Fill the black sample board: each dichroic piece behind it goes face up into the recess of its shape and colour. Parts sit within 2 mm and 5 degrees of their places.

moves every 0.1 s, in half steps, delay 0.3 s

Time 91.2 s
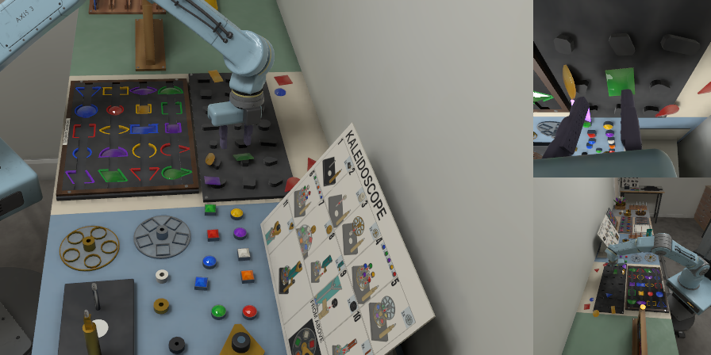C542 R508706499502599487595502531042e434622522

hold
R500512500
R500524498
R500526498
R500520500
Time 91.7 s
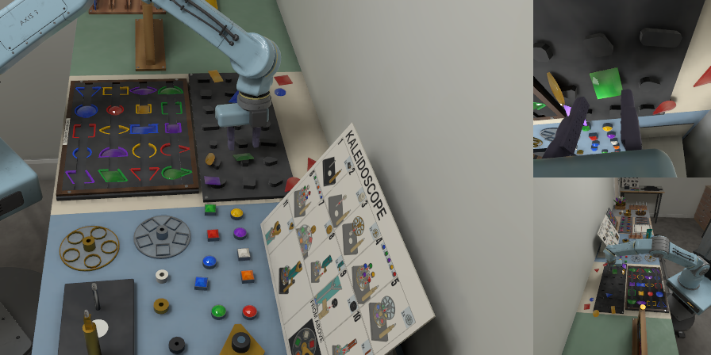C542 R511707499504599487597499524042e436625523

R500516500
R500512500
hold
hold
R500500500500500500492
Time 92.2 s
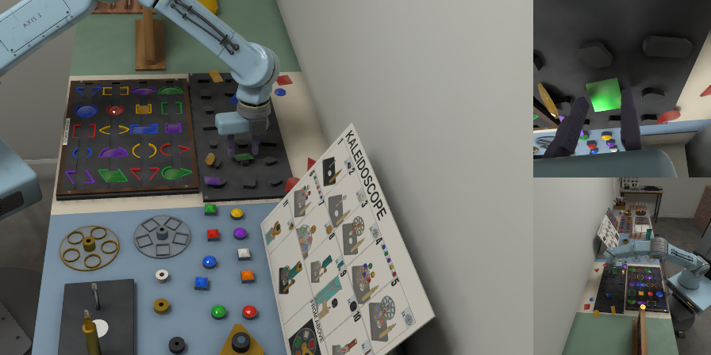C542 R511713499504599487597499524042e437627523

hold
hold
R500500500500500500494
hold
hold
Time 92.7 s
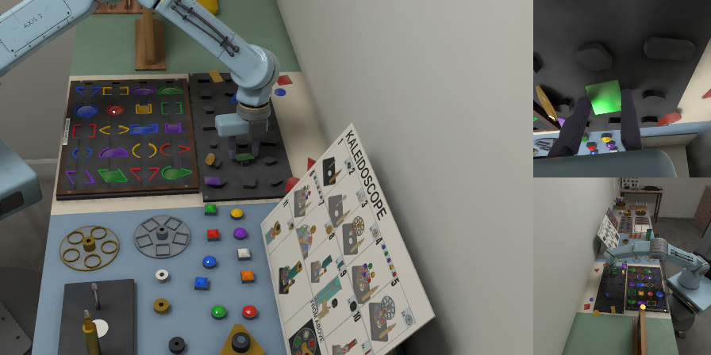C542 R511713499504599487597499524037e438627523

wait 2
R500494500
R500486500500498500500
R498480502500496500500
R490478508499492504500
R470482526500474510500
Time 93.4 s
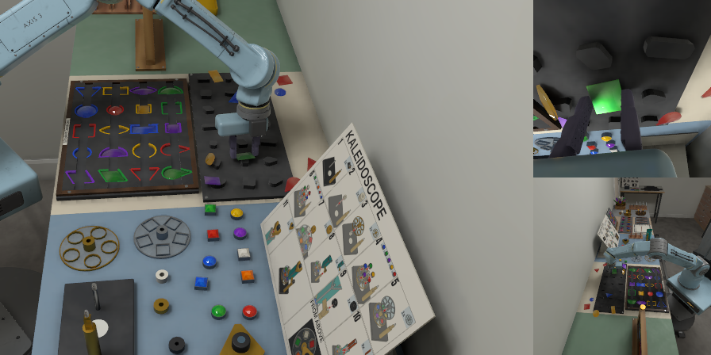C542 R511712499504599487597499525036e437627523

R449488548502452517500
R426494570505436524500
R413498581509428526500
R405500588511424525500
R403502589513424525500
